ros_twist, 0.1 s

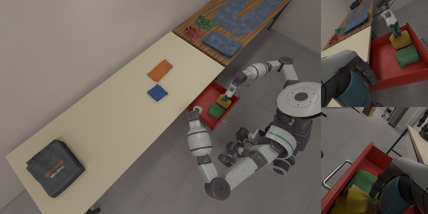R 502 -128 770, 0 3 -100, 1 100 3, 6, tips 22 47 151, 30 73 153, 6 74 153. L 601 307 935, -1 0 -100, -30 96 0, 44, tips 21 -26 153, 30 -90 154, 6 -90 154. Base. Camera 498 891 2178, 27 -33 -90, -74 -67 2

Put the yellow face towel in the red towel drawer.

right_twist: {linear: {x: -0.001, y: 0.067, z: -0.064}, angular: {x: 0.00, y: 0.00, z: 0.00}}
right_gripper: {position: 0.000}
right_thumb: {thumb_x: 0.000, thumb_y: 0.000, thumb_z: 0.000}
right_index: {index_x: 0.000, index_y: 0.000, index_z: 0.000}
right_middle: {middle_x: 0.000, middle_y: 0.000, middle_z: 0.000}
left_twist: {linear: {x: 0.000, y: 0.000, z: 0.000}, angular: {x: 0.00, y: 0.00, z: 0.00}}
left_gripper: {position: 0.044}
left_thumb: {thumb_x: 0.000, thumb_y: 0.000, thumb_z: 0.000}
left_index: {index_x: 0.000, index_y: 0.000, index_z: 0.000}
left_middle: {middle_x: 0.000, middle_y: 0.000, middle_z: 0.000}
cmd_vel: {linear: {x: 0.000, y: 0.000}, angular: {z: 0.00}}
